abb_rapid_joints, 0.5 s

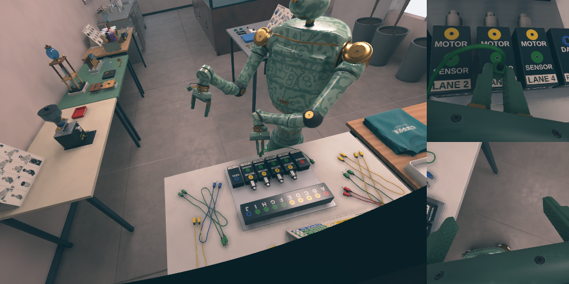R joints 38 4 8 101 123 148 112, 541 -310 308, 42 0 -91, 0 -100 0, 110. L joints 55 1 -101 78 66 -132 -2, 435 55 107, 54 51 -67, 68 -73 0, 14. Torso joints 484. Base. Camera 1033 443 985, -40 -55 -73, -71 69 -13
T_ROB_R: MoveAbsJ [38.4,4.3,8.3,100.7,122.6,147.9,111.8], vmax, fine, tool0;
T_ROB_R: g_MoveTo 110.0;
T_ROB_L: MoveAbsJ [54.9,1.0,-101.2,77.7,66.2,-131.9,-2.2], vmax, fine, tool0;
T_ROB_L: g_MoveTo 13.8;
Set_torso [484.1];
Set_base [0.0,0.0,0.0];

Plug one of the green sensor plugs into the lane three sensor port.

T_ROB_L: MoveAbsJ [56.8,3.3,-103.8,73.2,59.9,-120.6,-9.8], vmax, fine, tool0;
T_ROB_L: g_MoveTo 0.0;
Set_base [0.0,0.1,0.0];
